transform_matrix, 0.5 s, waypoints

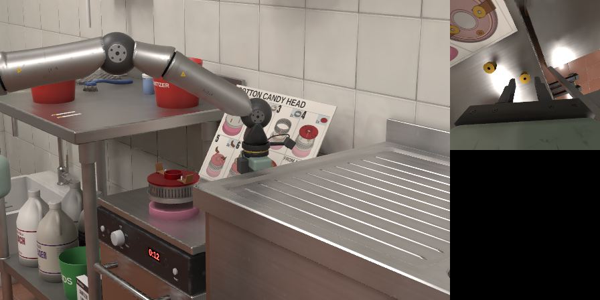R 658 -336 52, 0 0 -100, -34 -94 0, 40. Base. Camera -477 -1713 661, 58 77 -26, 80 -60 -1
matrix: 0.941 -0.339 0.001 0.658 -0.339 -0.941 0.000 -0.336 0.001 0.000 -1.000 0.052; gripper: 0.040
base: 0.000 0.000 0.000

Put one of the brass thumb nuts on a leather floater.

matrix: 0.941 -0.339 0.002 0.658 -0.339 -0.941 -0.001 -0.336 0.002 0.000 -1.000 0.028
